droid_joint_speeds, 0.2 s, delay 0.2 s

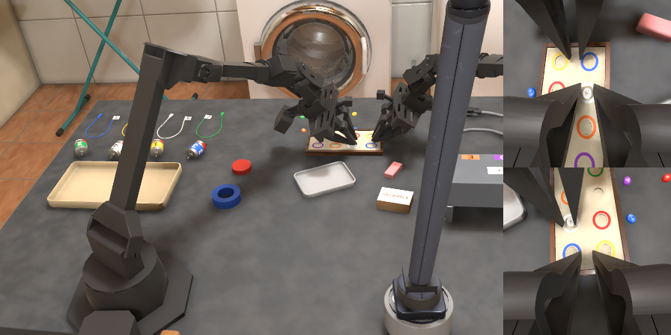R joints 43 50 57 29 49 127, 478 22 21, 6 56 -83, 99 -14 -2, 12. L joints 36 35 83 34 44 96, 466 79 26, 6 -53 -85, -98 11 -14, 13. Camera -626 104 769, 80 14 -59, 8 -99 -13

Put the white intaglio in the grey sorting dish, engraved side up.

[0.00, 0.00, 0.00, 0.00, 0.00, 0.00, 0.82, 0.00, 0.00, 0.00, 0.00, 0.00, -0.02, 0.81]
